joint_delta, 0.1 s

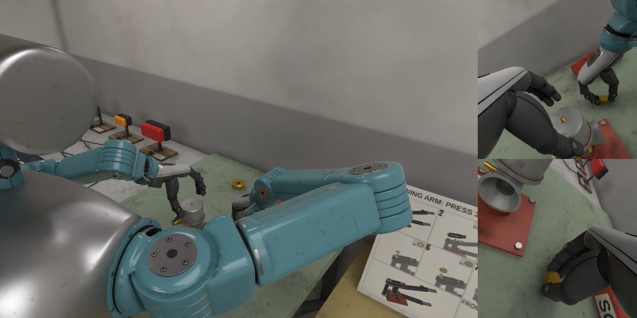R joints 113 51 -125 107 82 -28 13, 523 -192 856, -1 0 -100, 69 72 -1, 19, tips 15 29 125, 21 63 126, 4 63 126. L joints 74 13 -69 122 28 -92 79, 455 -73 971, 12 -30 -95, -95 23 -19, 70, tips 15 -5 125, 21 -88 126, 4 -90 125. Torso joints 247. Base. Camera -172 -392 1460, 84 26 -47, 30 -95 1

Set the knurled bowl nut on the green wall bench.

R516507507509518483491503t500498500i500502500m500502500 L482507485498477517501499t500500500i500500500m500501500 B500500500
